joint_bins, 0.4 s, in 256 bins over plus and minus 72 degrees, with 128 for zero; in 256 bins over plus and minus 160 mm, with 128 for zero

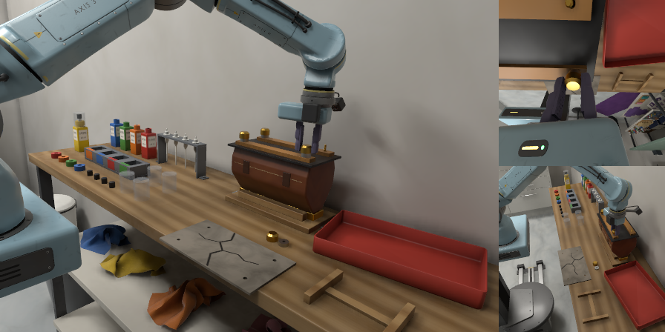R joints 8 49 -36 77 10 75 97, 601 -275 186, 1 1 -100, 24 -97 -1, 24. Torso joints 540. Base. Camera -27 -654 350, 72 63 -28, 67 -74 5

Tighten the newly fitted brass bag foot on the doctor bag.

116 134 104 133 146 136 201 0 128 128 128 128
